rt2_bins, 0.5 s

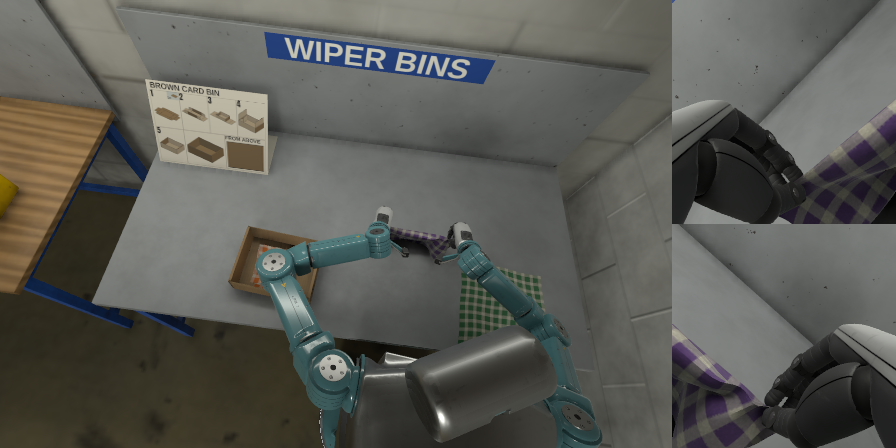R 578 -63 930, 21 0 -98, 98 0 21, 0, tips 16 42 123, 22 57 125, 4 56 124. L 579 170 930, 22 0 -98, -98 0 -22, 0, tips 16 -42 123, 21 -56 125, 5 -56 124. Base. Camera 29 257 1978, 44 5 -90, 21 -98 5

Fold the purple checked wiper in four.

0 107 128 111 128 123 128 255 128 128 128 128 128 128 128 128 128 107 128 112 128 123 128 254 128 128 128 128 128 128 128 128 128 128 128 128
